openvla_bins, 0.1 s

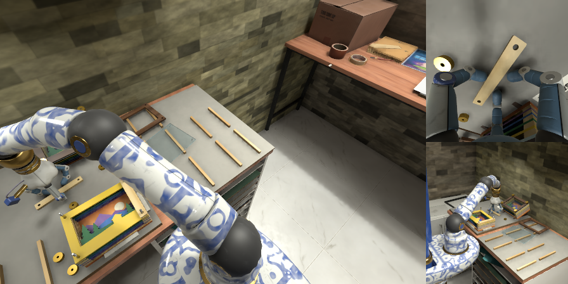R -514 165 699, 0 64 77, -72 -53 44, 38, tips 0 -27 133, 23 14 133, -23 14 132. Base. Camera 663, 0 -64 -77

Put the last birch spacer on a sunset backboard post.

128 128 128 128 128 128 63 128 130 128 127 127 128 130 127 128 128 128 128
